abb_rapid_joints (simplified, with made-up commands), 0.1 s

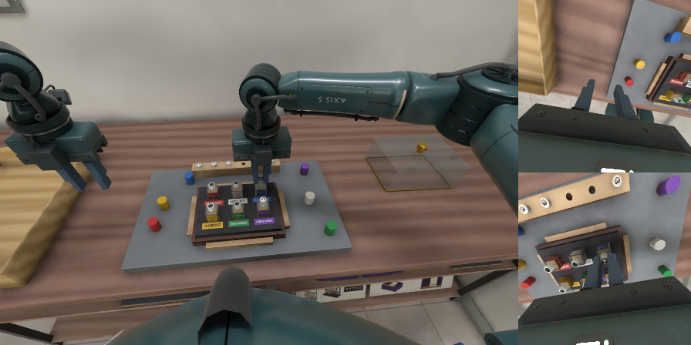R joints 91 22 -93 93 -89 87 -108, 460 -48 109, 0 0 -100, 0 -100 0, 12. L joints 95 61 -88 110 -86 95 -132, 429 278 161, 1 1 -100, -1 -100 -1, 36. Torso joints 351. Base. Camera 110 -8 481, 70 -7 -71, -10 -99 0
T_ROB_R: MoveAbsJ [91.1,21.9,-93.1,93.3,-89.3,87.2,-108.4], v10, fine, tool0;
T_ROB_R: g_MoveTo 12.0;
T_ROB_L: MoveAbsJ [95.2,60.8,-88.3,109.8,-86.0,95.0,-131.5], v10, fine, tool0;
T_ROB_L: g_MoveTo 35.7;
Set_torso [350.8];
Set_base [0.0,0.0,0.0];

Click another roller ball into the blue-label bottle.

T_ROB_R: MoveAbsJ [90.9,21.8,-93.8,93.2,-89.5,86.3,-108.4], v30, fine, tool0;
T_ROB_R: g_MoveTo 0.0;
T_ROB_L: MoveAbsJ [95.0,60.8,-88.5,109.8,-86.2,94.8,-131.5], v10, fine, tool0;
Set_torso [352.9];
Set_base [0.0,-0.1,0.0];
